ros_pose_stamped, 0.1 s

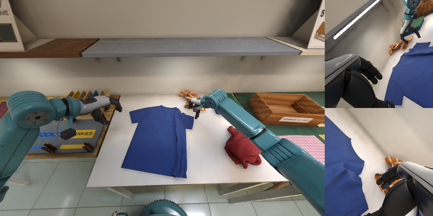R 609 -202 836, 0 1 -100, 98 21 0, 71, tips 15 4 124, 21 90 126, 4 90 125. L 453 200 995, 21 -15 -96, -78 57 -26, 52, tips 15 -13 125, 21 -81 125, 4 -80 125. Base. Head -1 46. Camera 158 -1 1341, 70 -1 -72, -2 -100 0
right_pose: {position: {x: 0.6088, y: -0.2020, z: 0.8358}, orientation: {x: -0.630, y: -0.777, z: -0.002, w: 0.002}}
right_gripper: {position: 0.0706}
right_thumb: {thumb_x: 0.0147, thumb_y: 0.0040, thumb_z: 0.1243}
right_index: {index_x: 0.0212, index_y: 0.0895, index_z: 0.1257}
right_middle: {middle_x: 0.0043, middle_y: 0.0898, middle_z: 0.1250}
left_pose: {position: {x: 0.4533, y: 0.1997, z: 0.9945}, orientation: {x: -0.448, y: 0.884, z: -0.117, w: 0.061}}
left_gripper: {position: 0.0523}
left_thumb: {thumb_x: 0.0153, thumb_y: -0.0132, thumb_z: 0.1245}
left_index: {index_x: 0.0208, index_y: -0.0807, index_z: 0.1249}
left_middle: {middle_x: 0.0041, middle_y: -0.0803, middle_z: 0.1254}
base: {forward: 0.0000, left: 0.0000, turn_left: 0.000}
head: {pan: -0.017, tilt: 0.800}

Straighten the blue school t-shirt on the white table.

right_pose: {position: {x: 0.6039, y: -0.1966, z: 0.8345}, orientation: {x: -0.670, y: -0.743, z: 0.000, w: 0.001}}
right_gripper: {position: 0.0710}
right_thumb: {thumb_x: 0.0147, thumb_y: 0.0038, thumb_z: 0.1243}
right_index: {index_x: 0.0211, index_y: 0.0898, index_z: 0.1257}
right_middle: {middle_x: 0.0043, middle_y: 0.0900, middle_z: 0.1250}
left_pose: {position: {x: 0.4534, y: 0.1998, z: 0.9946}, orientation: {x: -0.448, y: 0.884, z: -0.117, w: 0.061}}
left_gripper: {position: 0.0524}
left_thumb: {thumb_x: 0.0153, thumb_y: -0.0128, thumb_z: 0.1243}
left_index: {index_x: 0.0207, index_y: -0.0813, index_z: 0.1247}
left_middle: {middle_x: 0.0040, middle_y: -0.0805, middle_z: 0.1255}
base: {forward: 0.0000, left: 0.0001, turn_left: 0.000}
